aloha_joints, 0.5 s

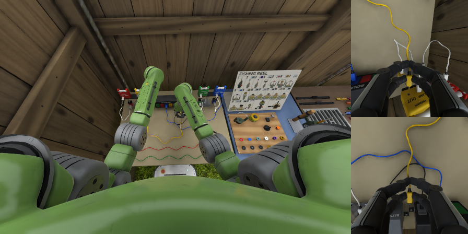R joints -19 -14 66 43 39 -117 -31, 482 -55 83, 1 1 -100, 0 100 1, 0, tips 19 -3 145, 18 6 147, -18 10 146, -18 -11 146. L joints -14 -3 70 33 27 -137 -29, 523 192 164, -5 42 -90, -1 91 42, 0, tips 18 3 147, 18 -6 147, -18 -11 145, -18 10 145. Torso joints 793. Base. Camera 96 -2 819, 45 -2 -90, -4 -100 0
[-0.242, -0.053, 1.214, 0.577, 0.467, -2.386, -0.512, 0.00, 0.018, 0.003, 0.147, 0.018, -0.006, 0.147, -0.018, -0.011, 0.145, -0.018, 0.010, 0.145, -0.339, -0.240, 1.153, 0.755, 0.686, -2.037, -0.547, 0.00, 0.019, -0.003, 0.145, 0.018, 0.006, 0.147, -0.018, 0.010, 0.146, -0.018, -0.011, 0.146, 0.793, 0.000, 0.000, 0.000]

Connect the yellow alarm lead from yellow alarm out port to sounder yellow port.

[-0.236, 0.011, 1.171, 0.544, 0.458, -2.369, -0.516, 0.00, 0.018, -0.037, 0.113, 0.018, 0.046, 0.095, -0.018, 0.039, 0.101, -0.018, -0.038, 0.101, -0.340, -0.240, 1.153, 0.755, 0.686, -2.037, -0.547, 0.00, 0.018, 0.034, 0.115, 0.018, -0.047, 0.094, -0.018, -0.040, 0.099, -0.018, 0.040, 0.099, 0.793, 0.000, 0.000, 0.000]
